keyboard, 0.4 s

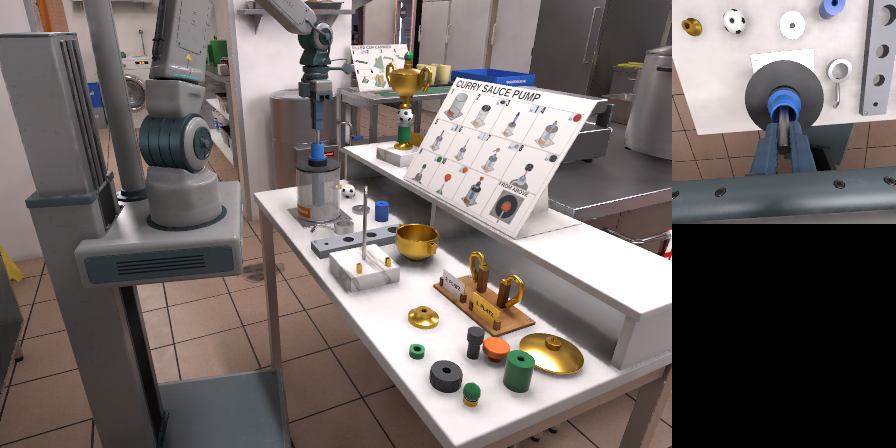R -53 261 1230, 0 100 0, 41 0 -91, 11. Base. Camera 527, 0 41 91, 100 0 0

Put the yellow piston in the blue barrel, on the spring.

> f17 x11
